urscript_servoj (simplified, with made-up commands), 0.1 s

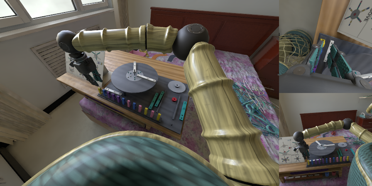R joints 109 -21 92 88 105 93 22, 420 442 131, 9 -10 -99, 99 -6 9, 25. Torso joints 478. Camera 122 30 522, 60 25 -76, 38 -93 0
servoj([1.9100, -0.3629, 1.6054, 1.5284, 1.8399, 1.6168, 0.3831])
rq_move(197)
set_torso([0.478])

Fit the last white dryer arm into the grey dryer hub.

servoj([1.8849, -0.3745, 1.5719, 1.4462, 1.8819, 1.6817, 0.2917])
rq_move(198)
